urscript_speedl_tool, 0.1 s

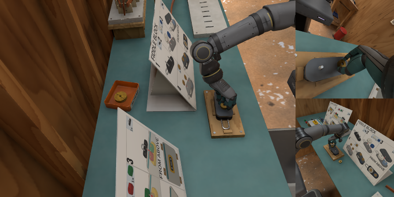R 190 661 510, 0 100 0, 66 0 -75, 11, tips 13 23 104, 13 56 105, 6 37 58. Base. Camera 724, -9 76 65, 99 12 0

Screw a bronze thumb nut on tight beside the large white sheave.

speedl(in_tool([0.000, 0.000, 0.000, -0.01, 0.02, 2.06]), a=5)
rq_move(255)
set_thumb([0.000, 0.000, 0.000])
set_index([0.000, 0.000, 0.000])
set_middle([0.000, 0.000, -0.016])
set_base([0.000, 0.000, 0.00])
